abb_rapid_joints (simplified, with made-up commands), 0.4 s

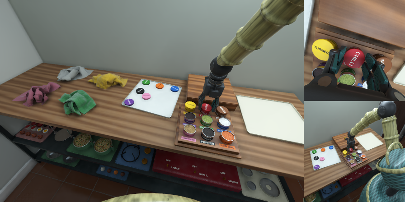R joints 149 8 -1 115 -11 -34 16, 665 -281 890, 0 -1 -100, -21 -98 0, 56. Torso joints 526. Base. Head 1 41. Camera 133 2 1382, 75 2 -66, 2 -100 0
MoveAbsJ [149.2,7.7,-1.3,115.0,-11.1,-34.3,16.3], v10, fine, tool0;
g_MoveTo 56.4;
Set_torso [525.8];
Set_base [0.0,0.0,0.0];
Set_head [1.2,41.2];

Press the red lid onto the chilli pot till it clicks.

MoveAbsJ [148.2,7.9,-1.4,115.0,-11.2,-33.5,16.2], v20, fine, tool0;
g_MoveTo 46.4;
